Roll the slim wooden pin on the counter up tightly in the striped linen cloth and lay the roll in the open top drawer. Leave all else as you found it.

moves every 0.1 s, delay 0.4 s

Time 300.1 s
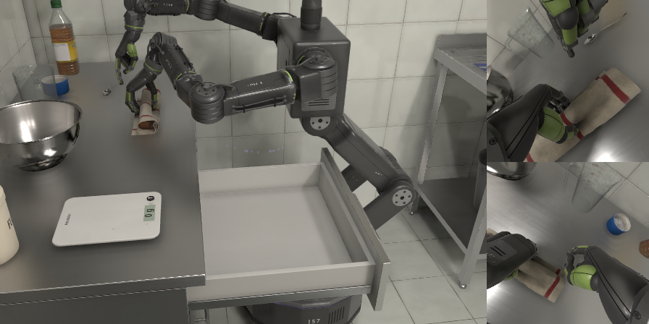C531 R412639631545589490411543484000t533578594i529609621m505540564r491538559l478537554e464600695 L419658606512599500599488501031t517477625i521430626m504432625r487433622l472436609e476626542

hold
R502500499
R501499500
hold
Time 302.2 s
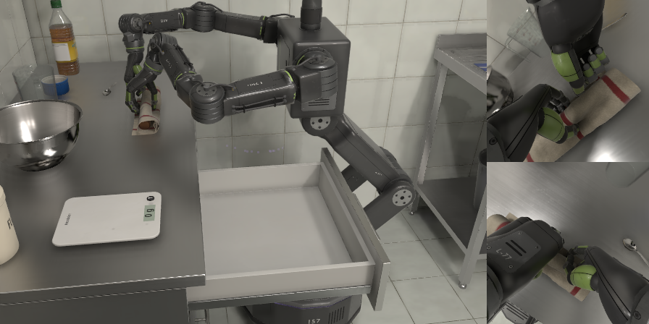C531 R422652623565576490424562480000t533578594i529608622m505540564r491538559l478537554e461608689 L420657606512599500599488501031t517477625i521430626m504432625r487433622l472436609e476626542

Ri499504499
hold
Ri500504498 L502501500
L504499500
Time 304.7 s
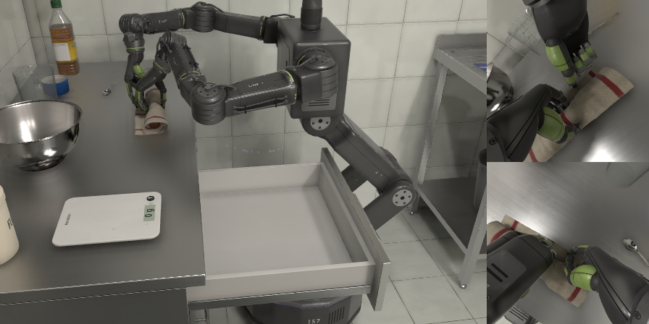C531 R422652623565576490424562479000t533578594i528609622m505540564r491538559l478537554e461608689 L427657607512599500599488501031t517477625i521430626m504432625r487433622l472436609e477626540

L492498499
R501502500 L491498499
L491498499t500478494
L491498499
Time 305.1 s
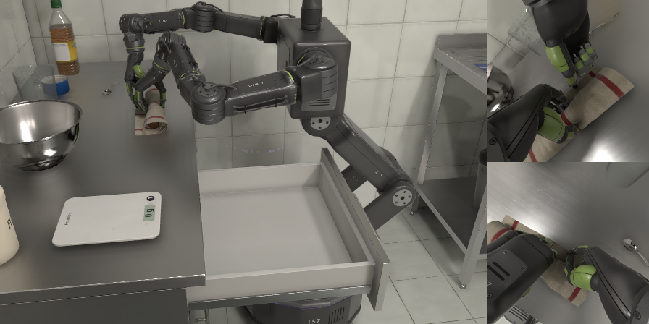C531 R422652623564576490424562479000t533578594i529609622m505540564r491538559l478537554e461608689 L426657607513599500599487501031t517477625i521430626m504432625r487433622l472436609e477626540

L493498499
Lt500477494
Ri500505498
hold
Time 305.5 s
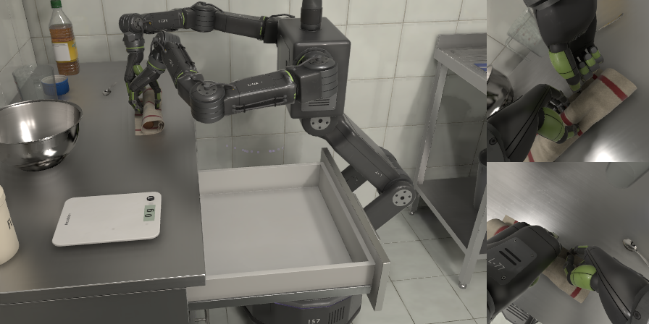C531 R422651623564576490424562479000t533578594i529610621m505540564r491538559l478537554e461608689 L422657606513599500599487501032t517477625i521430626m504432625r487433622l472436609e476625541

R501501501
L501501499
R501502500 L501503499
L501503500
Ri500504498 L501502500
L503502500
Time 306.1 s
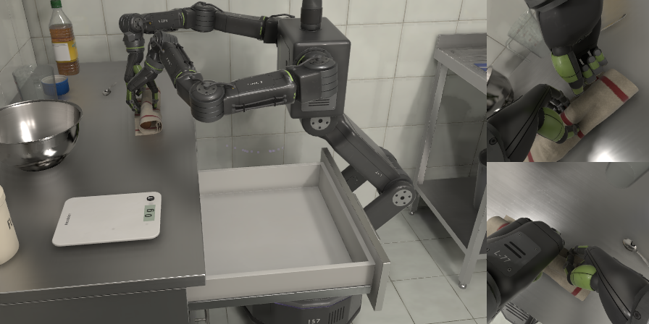C531 R422651623565576490424562479000t533578594i529611621m505540564r491538559l478537554e461608689 L420657606512599500599488501031t517477625i521430626m504432625r487433622l472436609e476625542

L507502500
Ri499503499 L511501501
L512501501
L512501500
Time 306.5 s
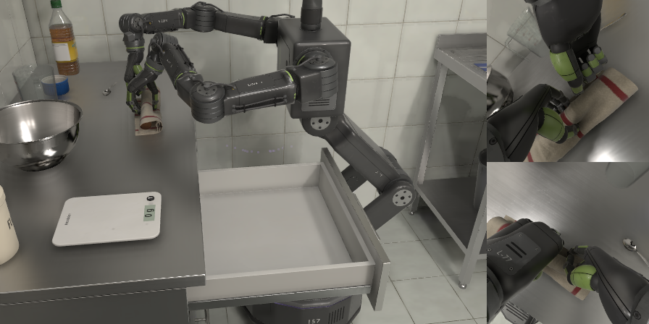C531 R422651623564576490424562479000t533578594i529611621m505540564r491538559l478537554e461608689 L420658606512599500599488501031t517477625i521430626m504432625r487433622l472436609e476626542

L511501500
L509501500
hold
hold
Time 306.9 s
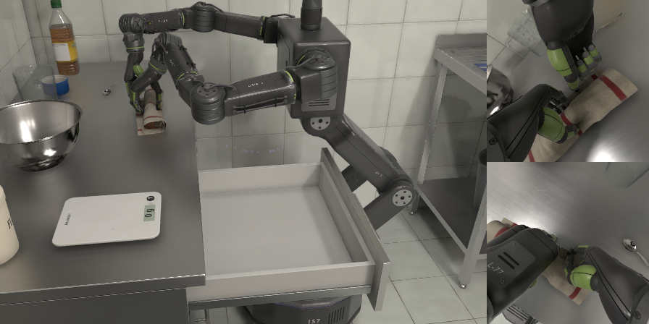C531 R422651623564576490424562479000t533578594i529610621m505540564r491538559l478537554e461608689 L424658606512599500599488501031t517477625i521430626m504432625r487434622l472436609e477626540

Ri499503499
hold
R500496502
R496487506500500500500i500502499
